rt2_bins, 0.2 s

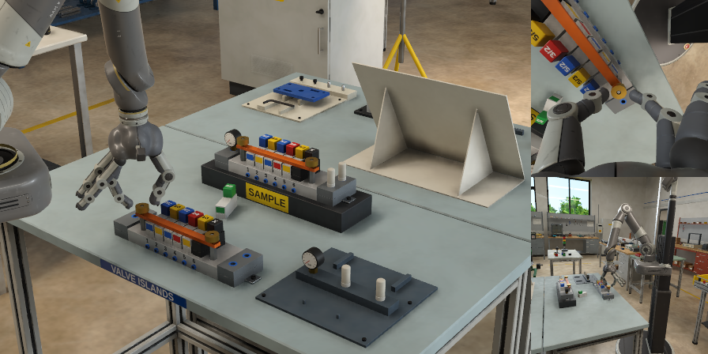R 384 103 108, 0 0 -100, -96 27 0, 34, tips 0 -30 176, 30 124 157, 0 27 178, -30 124 158. Base. Camera -142 -1549 938, 41 81 -42, 89 -46 -2

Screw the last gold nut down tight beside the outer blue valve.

0 128 128 124 128 128 212 198 128 128 128 128 128 128 128 128 128 128 128 128 128 128 128
